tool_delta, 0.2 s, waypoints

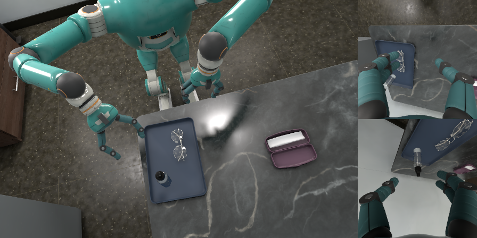R -259 694 247, 48 73 -49, 72 0 70, 80, tips 0 -49 145, 12 48 147, -12 48 147. L -34 731 419, -20 98 -4, 97 20 16, 75, tips 0 46 146, 12 -45 147, -12 -45 146. Camera 893, -13 90 42, 99 15 0

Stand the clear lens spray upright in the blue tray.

R500500486500500500501t500500500i500500500m500500500 L499500499500500500501t500500500i500500500m500500500
